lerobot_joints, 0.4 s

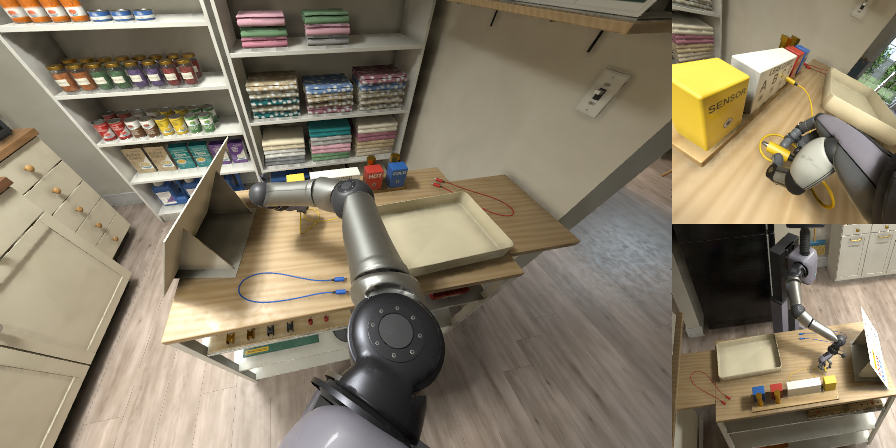R joints 85 57 74 67 58 93 -19, 505 -494 896, 29 -31 -91, -74 -67 0, 3, tips 15 27 91, 15 48 91, 5 38 53, -8 36 47. Torso joints 802. Base. Head -58 49. Camera 92 -69 1472, 34 -56 -75, -85 -52 0
{"j1.pos": 84.7, "j2.pos": 57.5, "j3.pos": 73.6, "j4.pos": 67.3, "j5.pos": 57.9, "j6.pos": 92.7, "j7.pos": -18.6, "grip.pos": 4, "thumb_x.pos": 15.3, "thumb_y.pos": 27.1, "thumb_z.pos": 90.5, "index_x.pos": 15.3, "index_y.pos": 48.4, "index_z.pos": 91.4, "middle_x.pos": 5.4, "middle_y.pos": 37.5, "middle_z.pos": 53.4, "ring_x.pos": -8.3, "ring_y.pos": 35.9, "ring_z.pos": 47.3, "t1.pos": 802.4, "forward.pos": 0.0, "left.pos": 0.0, "turn_left.pos": 0.0, "pan.pos": -58.4, "tilt.pos": 48.8}

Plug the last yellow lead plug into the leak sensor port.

{"j1.pos": 84.0, "j2.pos": 55.2, "j3.pos": 73.2, "j4.pos": 62.5, "j5.pos": 57.0, "j6.pos": 90.4, "j7.pos": -19.3, "grip.pos": 0, "thumb_x.pos": 15.9, "thumb_y.pos": 31.5, "thumb_z.pos": 88.6, "index_x.pos": 16.6, "index_y.pos": 44.2, "index_z.pos": 89.1, "middle_x.pos": 5.4, "middle_y.pos": 37.5, "middle_z.pos": 53.6, "ring_x.pos": -8.2, "ring_y.pos": 36.0, "ring_z.pos": 47.3, "t1.pos": 802.4, "forward.pos": 0.1, "left.pos": -0.1, "turn_left.pos": 0.0, "pan.pos": -58.4, "tilt.pos": 48.8}
